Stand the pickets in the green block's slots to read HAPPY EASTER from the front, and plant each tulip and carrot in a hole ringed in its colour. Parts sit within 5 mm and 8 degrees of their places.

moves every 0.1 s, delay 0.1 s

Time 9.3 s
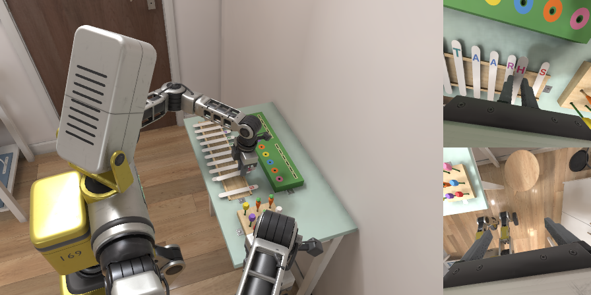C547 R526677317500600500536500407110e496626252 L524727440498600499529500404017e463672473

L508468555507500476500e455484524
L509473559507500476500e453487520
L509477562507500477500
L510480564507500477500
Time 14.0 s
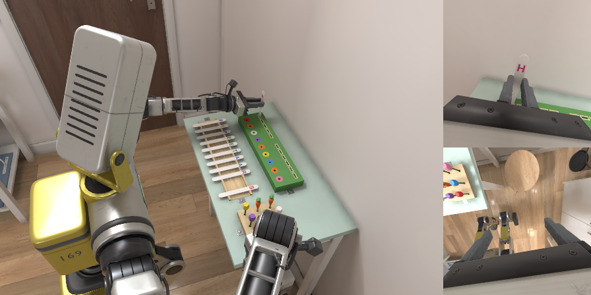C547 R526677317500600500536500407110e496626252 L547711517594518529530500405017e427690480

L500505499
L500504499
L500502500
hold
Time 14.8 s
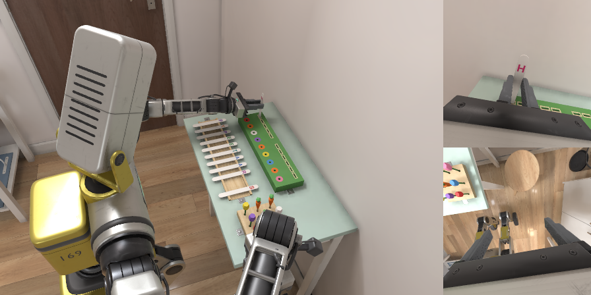C547 R526677317500600500536500407110e496626252 L547713516594518529530500404027e427691479

L492499497499500503500
L481499491498500507500
L476500484496500513500
L476502479494500519500
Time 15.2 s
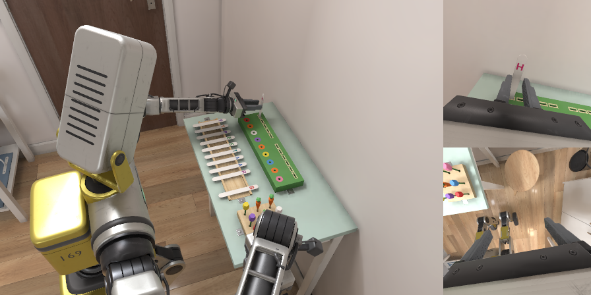C547 R526676317500600500536500407110e496626252 L542713513592526529530500405023e421683483

L477504476493500523500
L479507473492500524500
L482507471492500524500
L484506469493500525500
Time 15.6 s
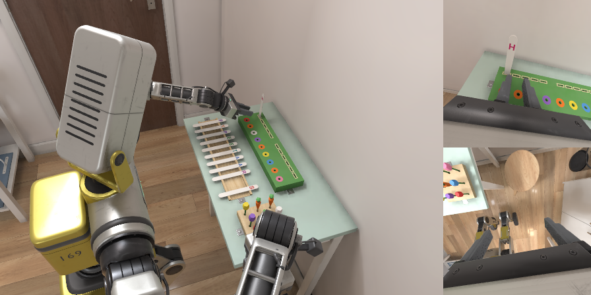C547 R526677317500600500536500407110e496626252 L534714504580554525530500405023e418671486

L485505467492501525500
L486505467492501524500
L487505466493500524500
L487505466493500524500
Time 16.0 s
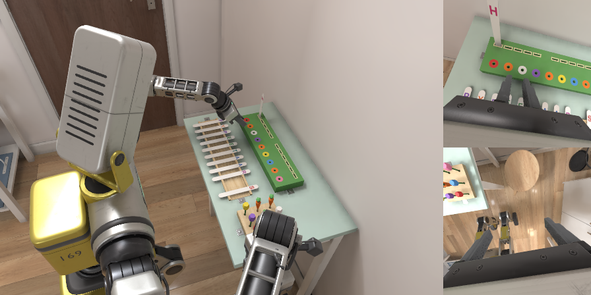C547 R526676317500600500536500407110e496626252 L525717488551584516530500405023e427669486

L486506466492500524500
L486507466492500524500e531497495
L486509466493500524500e532499493
L487511467493500523500
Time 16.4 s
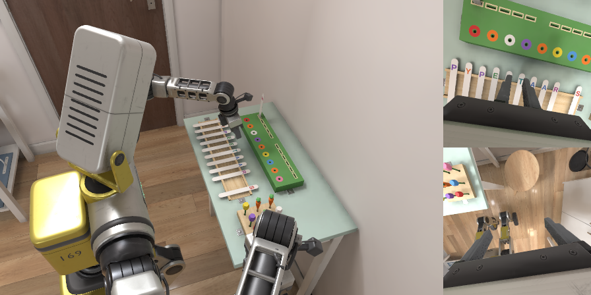C547 R526676317500600500536500407110e496626252 L519720473517598506530500404023e441669484

L489514471494500520500
L491514477495500517500
L493514484496500513500
L496512490497500508500
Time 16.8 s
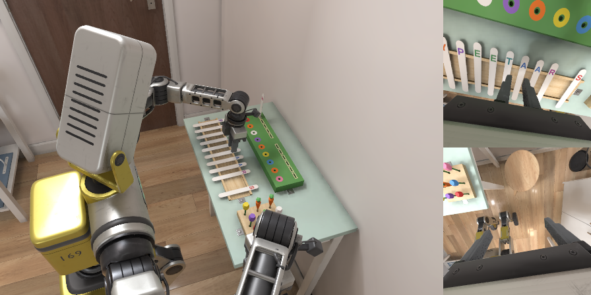C547 R526677317500600500536500407110e496626252 L515725462491600498529501404023e450672481

L498507495498500504500
L499503498
hold
hold
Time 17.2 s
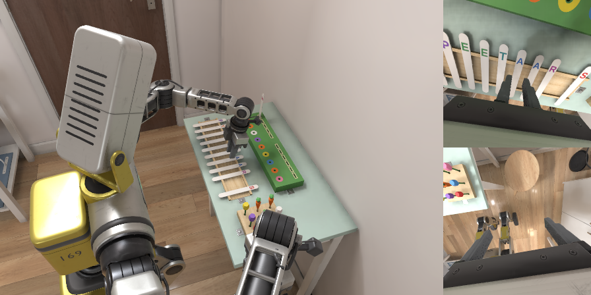C547 R526676317500600500536500407110e496626252 L514729459483598495529500404023e453673479

L500508501500500500505
L500516501
L500517500
L500515500
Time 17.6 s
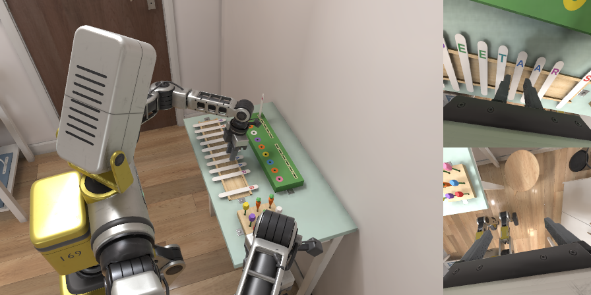C547 R526677317500600500536500407110e496626252 L514732460482598495529500404028e453675479

L500510500
L500504500
L500501500
hold
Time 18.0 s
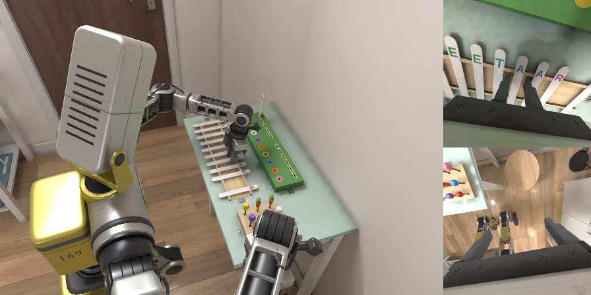C547 R526677317500600500536500407110e496626252 L514737459483598495529500404028e453677478

hold
L500500500501500500472
hold
hold
hold
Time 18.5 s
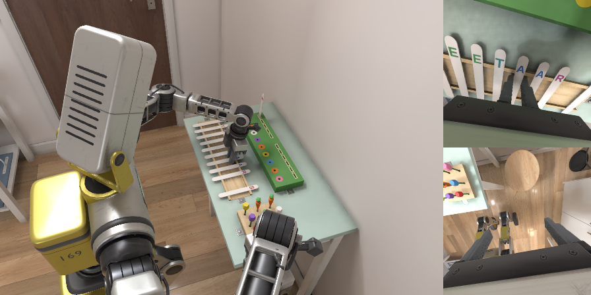C547 R526677317500600500536500407110e496626252 L514737459483598496529501404017e453677478

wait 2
L501490502500500497500
L503479506501500494500
L507471513504500487500
L511466519506500481500
